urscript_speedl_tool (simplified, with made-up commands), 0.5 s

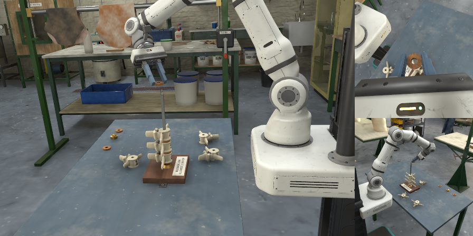R -75 230 1037, 32 70 -64, -89 1 -45, 31. Base. Camera 557, -2 33 94, 100 6 0

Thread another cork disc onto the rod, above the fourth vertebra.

speedl(in_tool([0.010, -0.001, 0.042, 0.00, 0.00, 0.00]), a=5)
rq_move(254)
set_base([0.000, 0.000, 0.000])
